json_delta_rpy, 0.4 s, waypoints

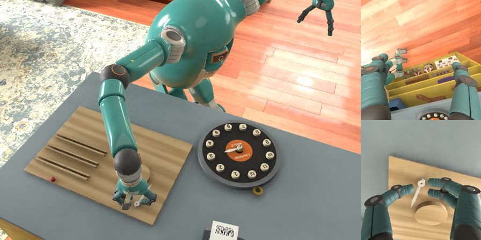R 426 -690 34, 0 0 -100, -77 -64 0, 24, tips 0 -21 129, 12 21 131, -12 20 130. L 370 382 186, 0 0 -100, 100 -2 0, 126, tips 0 75 145, 12 -74 147, -12 -74 146. Base. Camera 870 -916 986, -48 45 -75, 69 73 0

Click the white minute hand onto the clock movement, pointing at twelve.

{"right": {"position": {"x": -2.0, "y": 3.1, "z": -23.7}, "thumb": {"thumb_x": 0.0, "thumb_y": -0.1, "thumb_z": -0.1}, "index": {"index_x": 0.0, "index_y": 0.1, "index_z": -0.1}, "middle": {"middle_x": 0.0, "middle_y": 0.1, "middle_z": -0.1}}, "left": {"index": {"index_x": 0.0, "index_y": 0.7, "index_z": -0.4}, "middle": {"middle_x": 0.0, "middle_y": -0.1, "middle_z": -0.1}}, "base": {"forward": 0.0, "left": -0.1, "turn_left": 0.0}}
